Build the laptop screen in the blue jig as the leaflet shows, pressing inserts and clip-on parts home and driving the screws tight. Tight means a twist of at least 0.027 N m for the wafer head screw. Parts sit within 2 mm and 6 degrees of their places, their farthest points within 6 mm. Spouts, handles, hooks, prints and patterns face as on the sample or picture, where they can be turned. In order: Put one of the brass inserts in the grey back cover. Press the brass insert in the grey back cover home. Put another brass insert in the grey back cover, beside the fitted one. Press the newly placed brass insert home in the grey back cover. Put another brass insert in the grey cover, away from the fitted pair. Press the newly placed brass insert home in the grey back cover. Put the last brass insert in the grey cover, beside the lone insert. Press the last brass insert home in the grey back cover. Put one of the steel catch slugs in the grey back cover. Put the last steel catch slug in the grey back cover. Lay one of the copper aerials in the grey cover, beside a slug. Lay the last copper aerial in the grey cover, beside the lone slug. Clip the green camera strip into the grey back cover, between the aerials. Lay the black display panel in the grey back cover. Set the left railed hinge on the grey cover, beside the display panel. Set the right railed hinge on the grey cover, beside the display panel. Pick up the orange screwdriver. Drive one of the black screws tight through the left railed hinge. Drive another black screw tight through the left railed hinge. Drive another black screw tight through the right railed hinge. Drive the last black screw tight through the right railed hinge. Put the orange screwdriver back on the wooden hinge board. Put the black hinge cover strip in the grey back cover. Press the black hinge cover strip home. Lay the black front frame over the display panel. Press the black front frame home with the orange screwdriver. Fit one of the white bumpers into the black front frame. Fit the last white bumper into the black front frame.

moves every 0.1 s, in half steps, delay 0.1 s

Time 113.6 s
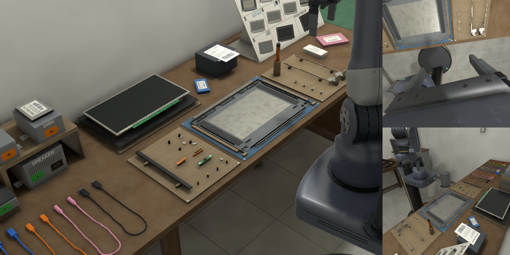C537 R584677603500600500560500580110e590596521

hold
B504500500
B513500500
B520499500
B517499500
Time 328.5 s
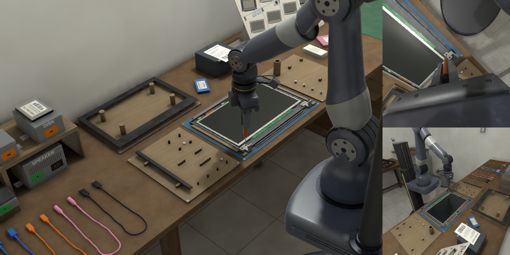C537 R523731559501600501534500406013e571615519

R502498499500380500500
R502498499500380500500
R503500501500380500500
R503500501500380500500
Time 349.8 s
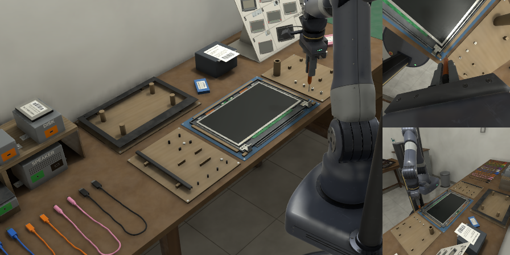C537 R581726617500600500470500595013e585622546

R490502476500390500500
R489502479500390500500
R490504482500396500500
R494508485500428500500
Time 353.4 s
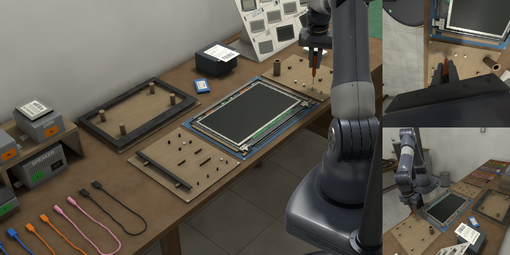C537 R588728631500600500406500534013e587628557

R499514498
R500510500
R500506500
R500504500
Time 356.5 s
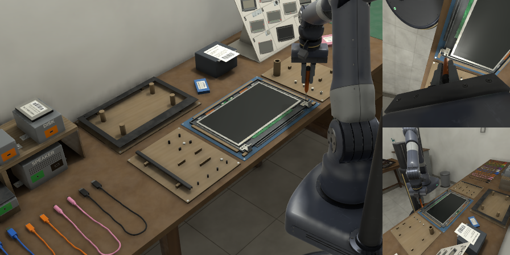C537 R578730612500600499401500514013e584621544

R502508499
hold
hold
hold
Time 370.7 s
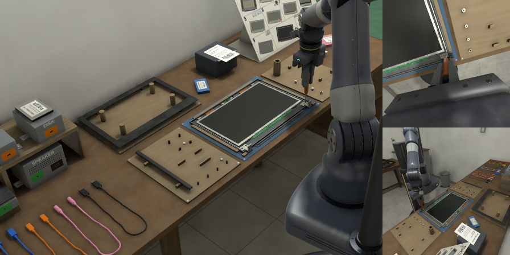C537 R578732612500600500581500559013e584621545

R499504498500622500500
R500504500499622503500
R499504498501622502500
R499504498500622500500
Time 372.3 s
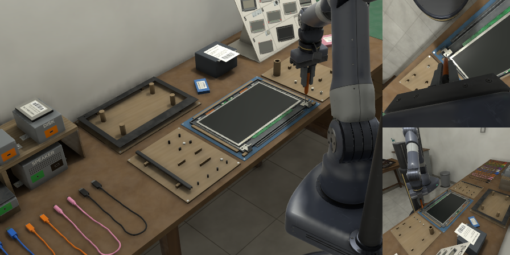C537 R578732612500600500406500467013e584622546

hold
R500498500
R500494500500494500500
R500494500500452500500
R499496498500406500500
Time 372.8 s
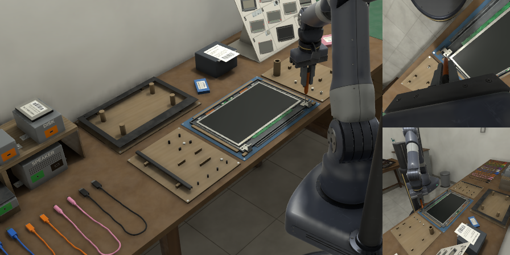C537 R578732612500600500406500467013e584621545

R499498498500386500500
R501498497500380500500
R502500499500382500500
R500500500500382500500
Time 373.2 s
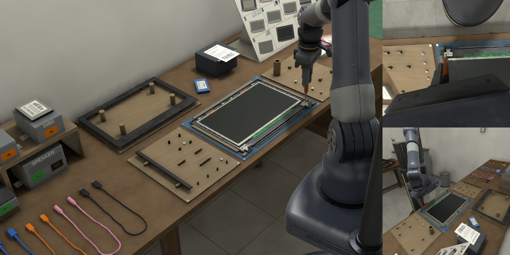C537 R578731612501600500457500410013e584621545

R499500498500378500500
R499498498500380500500
R502498499500382500500
R502500499500380500500
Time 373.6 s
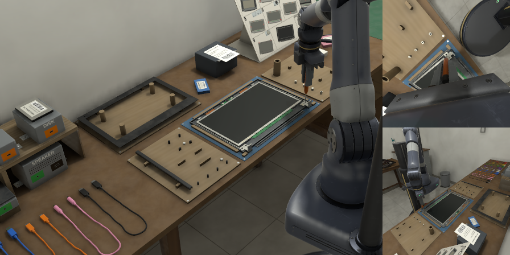C537 R578731612501600500543500410013e584621545

R501500497500380500500
R501500497500380500500
R500498500500382500500
R500498500500380500500
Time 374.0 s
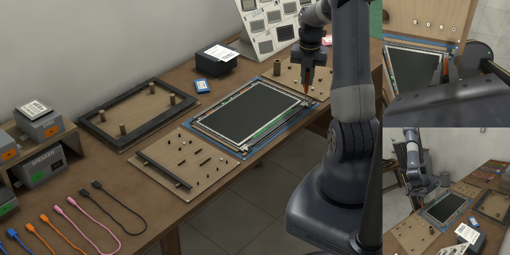C537 R578731612500600501597500477013e584621545

R500500500500380500500
R502500499500382500500
R502500499502380499500
R500498500502380499500
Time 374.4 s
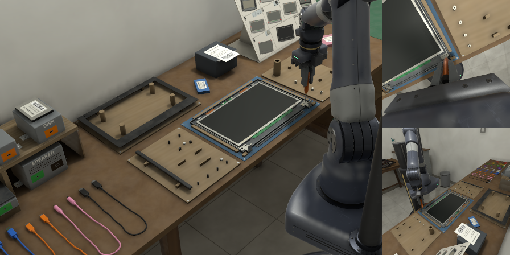C537 R578731612499600500579500562013e584621545

R500498500499380498500
R500500500499380498500
R500500500500380500500
R500498500501380502500
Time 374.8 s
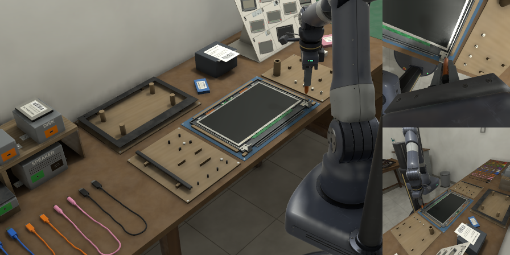C537 R578731612500600500501500600013e584621545

R500498500500382500500
R500498500502380499500
R500500500500380500500
R499500498500390500500
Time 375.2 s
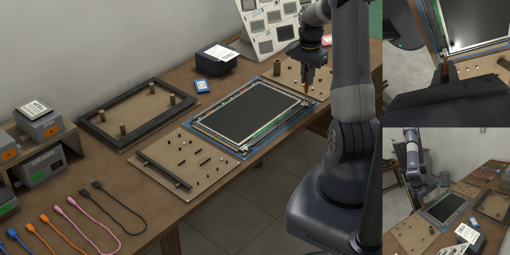C537 R578731612500600500422500562013e584621545

R499504498500430500500
R499508498500482500500
R502506499500544500500
R502504499501594502500
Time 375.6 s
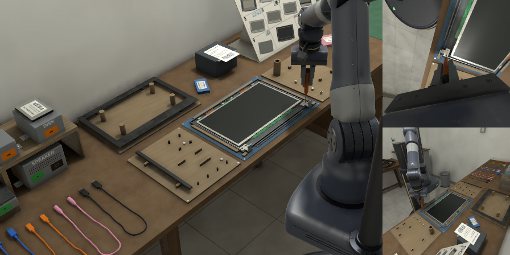C537 R578732612500600499401500516013e584622546

R502504499500618500500
R500504500500624500500
R501504497500622500500
R501504497500620500500
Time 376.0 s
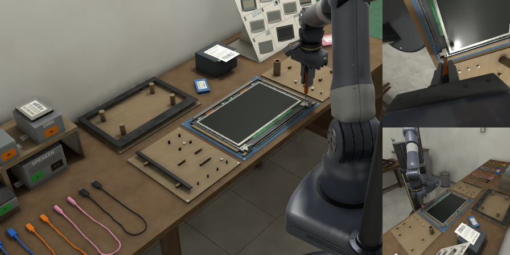C537 R578732612499600500442500581013e584622546

R501504497500622500500
R499504498498622501500
R499504498498620501500
R499504498498622501500
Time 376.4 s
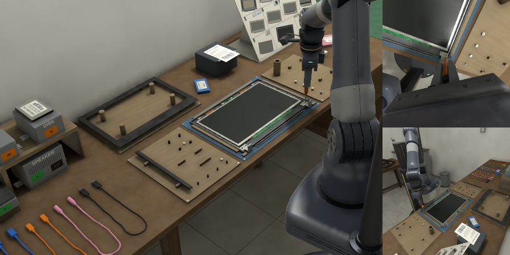C537 R578732612499600501526499596013e584621545

R499504498500624500500
R499504498500622500500
R499504498500622500500
R499504498499622503500
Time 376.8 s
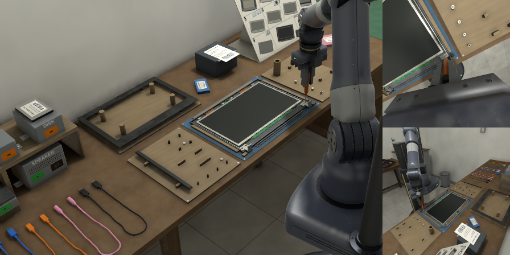C537 R578732612500600501592499540013e584621545

R499504498501622502500
R499504498501622502500
R499502498501622502500
R500502500499622503500
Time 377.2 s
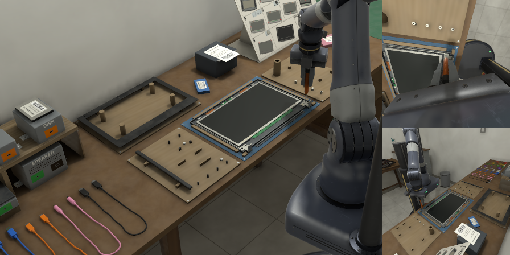C537 R578732612501600501588500453013e584621545

R500502500498622501500
R500502500500622500500
R499502498500620500500
R500502500500622500500
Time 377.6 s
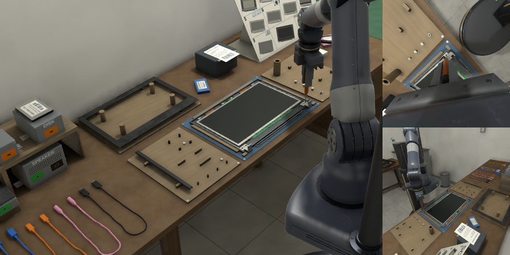C537 R578732612501600500519500402013e584621545

R500502500500620500500
R500502500500620500500
R500502500501622502500
R500502500501614502500
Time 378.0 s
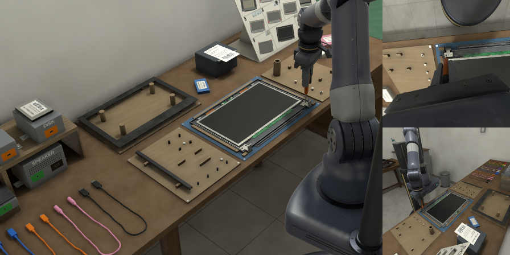C537 R578732612501600499435500424013e584622546

R500502500500570500500
R499502498500526500500
hold
hold
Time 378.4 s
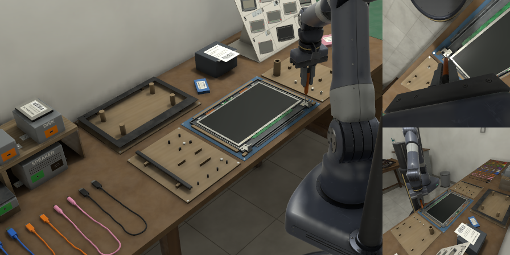C537 R578732612500600499405500469013e584622546

R500498500
R500494500500492500500
R500494500500452500500
R499496498500406500500
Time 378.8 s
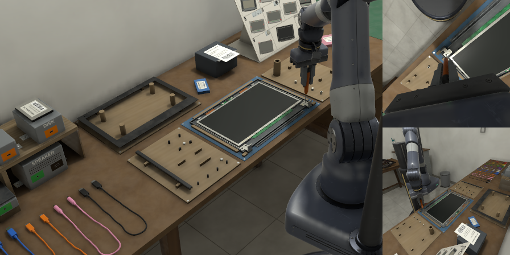C537 R578732612500600500407500462013e584622546

R499498498500384500500
R500498500500380500500
R500500500500382500500
R501500497500380500500
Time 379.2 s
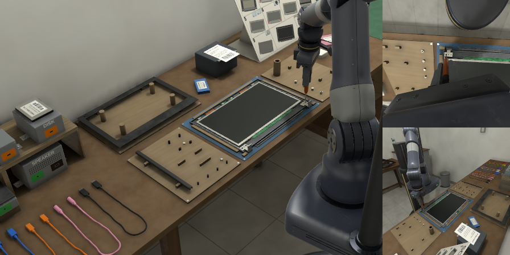C537 R578731612501600500467500406013e584621545

R501500497500382500500
R502498499500382500500
R500498500500380500500
R499498498500380500500
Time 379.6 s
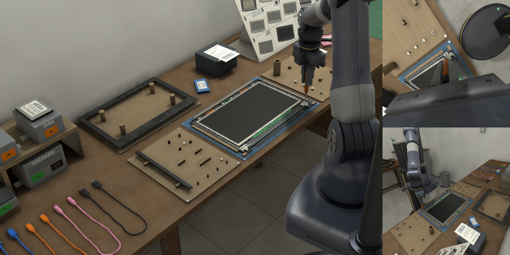C537 R578731612501600500553500415013e584621545

R501500497500382500500
R502502499500390500500
R501508497500428500500
R501514497500482500500
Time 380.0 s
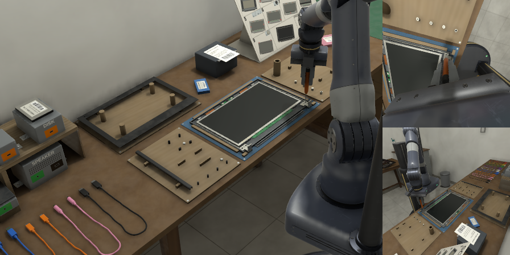C537 R578732612500600501598500481013e584621545

R499512498500546500500
R499512498500596500500
R499512498500618500500
R499512498500620500500
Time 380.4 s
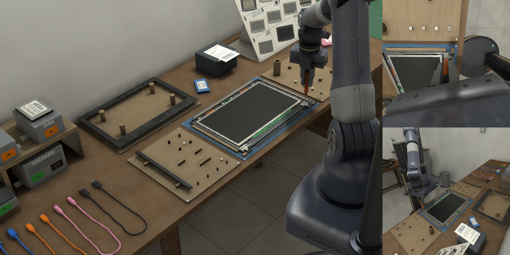C537 R578732612501600501582500443013e584621545

R500512500498620501500
R500512500498620501500
R501512497500622500500
R501512497500622500500
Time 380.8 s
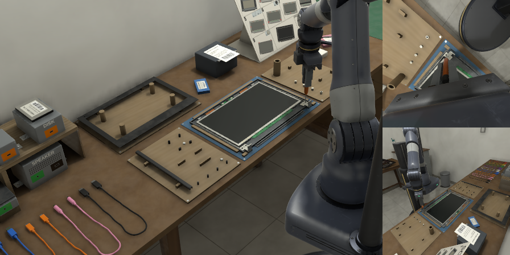C537 R578732612501600500508500400013e584622546

R501512497500624500500
R500512500500622500500
R501512497500622500500
R502512499498614501500
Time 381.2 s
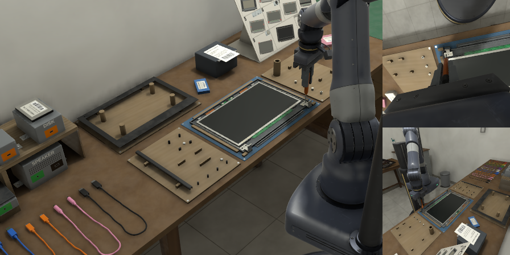C537 R578732612501600500427500432013e584622546

R501512497498574501500
R499512498
hold
hold
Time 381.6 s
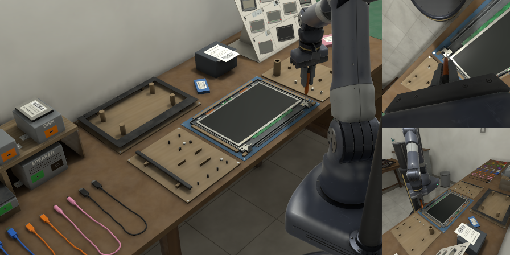C537 R578732612500600500405500468013e584622546

R499502498
R500494500500494500500
R500492500500454500500
R500494500500408500500
R500498500500386500500
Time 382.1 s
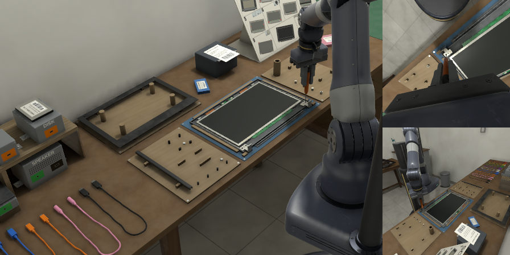C537 R578732612500600500411500455013e584621545

R499500498500382500500
R499500498500380500500
R500498500500380500500
R502498499500382500500
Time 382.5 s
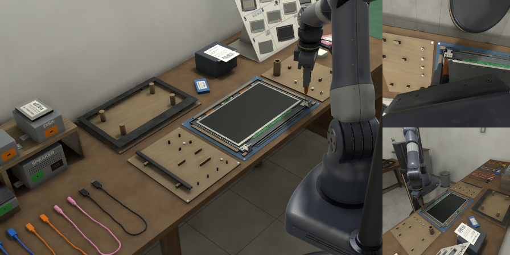C537 R578732612501600500477500403013e584621545

R501500497500390500500
R501510497500432500500
R499516498500482500500
R499512498500544500500
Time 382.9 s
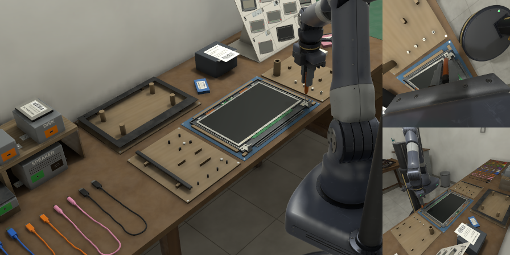C537 R578732612501600500548500412013e584621545

R499512498500594500500
R499512498500616500500
R501512497498620501500
R501512497499620503500
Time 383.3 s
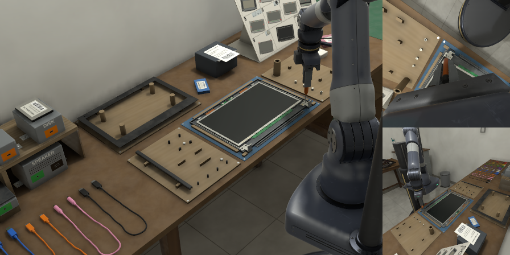C537 R578732612501600500495501400013e583621545

R501512497500622500500
R499512498500622500500
R499512498498612501500
R501512497498572501500
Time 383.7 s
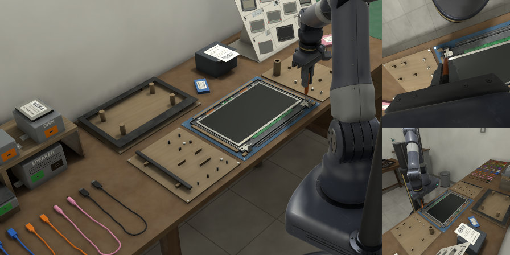C537 R578732612501600500420501440013e584622546

R501512497498528501500
hold
hold
R499498498
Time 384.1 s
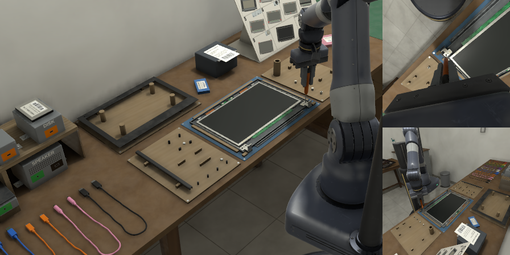C537 R578732612500600500405500469013e584622546

R499486498499500498500
R503472501500492500500
R507468506500478500500
R513478510500448500500
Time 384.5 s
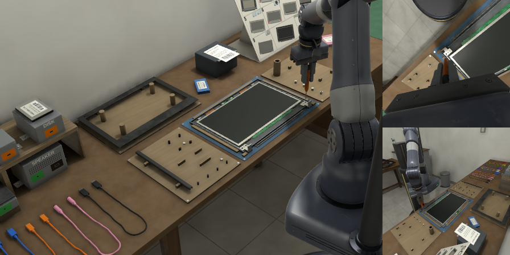C537 R579728612500600500407500464013e584621544

R516490513500418500500
R520496515500402500500
R522496516500402500500
R524496516500402500500
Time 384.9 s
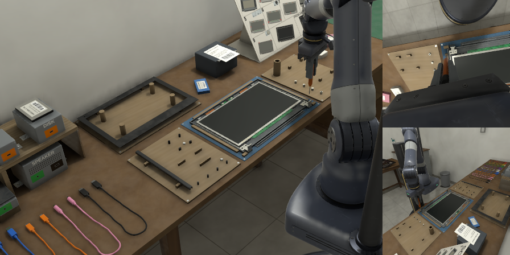C537 R582726616500600500444500417013e585621545

R522498516500400500500
R522500515500402500500
R522500516502400499500
R522502516502400499500
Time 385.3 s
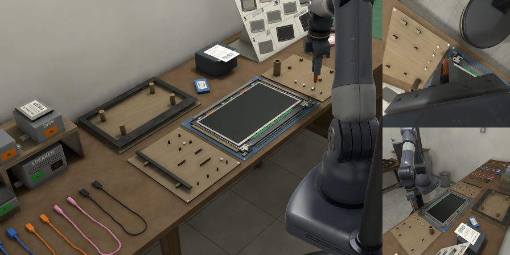C537 R587726619500600500515500401013e587622547

R522502515500402500500
R522502515500402500500
R521504513500406500500
R516504511500430500500
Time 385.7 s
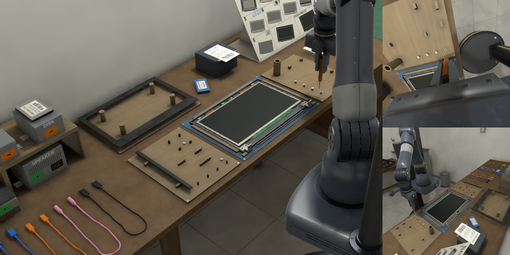C537 R592727623500600501578500437013e589624550

R509504507500458500500
R505504502502482499500
hold
R500498500500498500500
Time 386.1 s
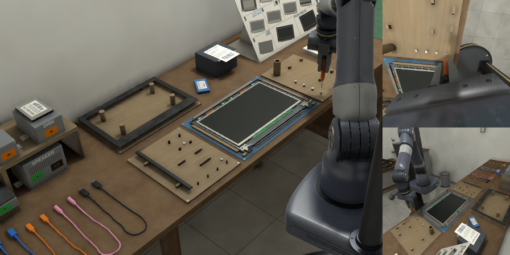C537 R594728624500600501592500460013e590625552

hold
hold
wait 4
R499506498
R499514498
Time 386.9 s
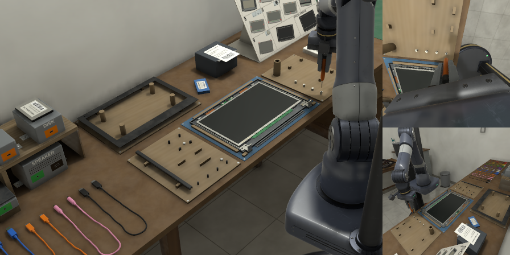C537 R594728624500600501592500461013e590625552

R499516498
R499512498
R500508500
R502504499
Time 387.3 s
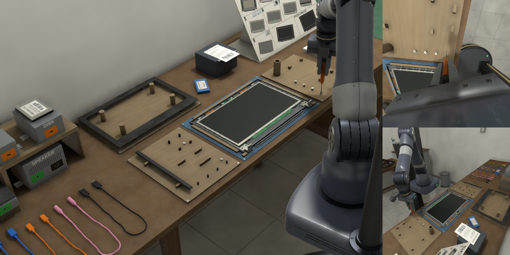C537 R594731624500600501592500461013e590626553

R502504499
hold
hold
R499490498
R497476497499494498500
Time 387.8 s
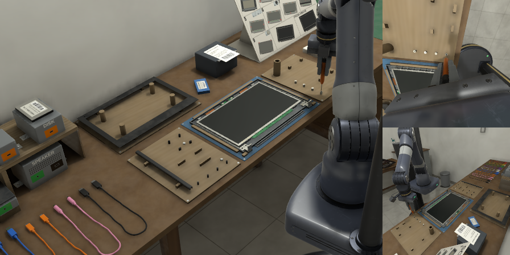C537 R594731624500600501592500461013e590626553

R492474492500460500500
R488486488500424500500
R486494487500402500500
R483494486500392500500
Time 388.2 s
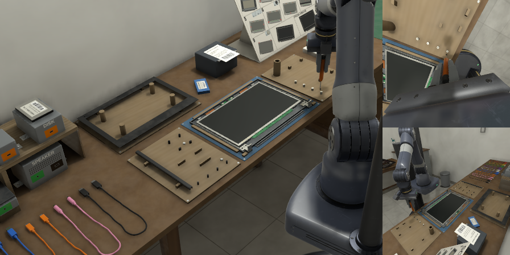C537 R592727622500600500600500499013e589624550

R484494483500390500500
R484496483500390500500
R482498484500388500500
R483498486500390500500
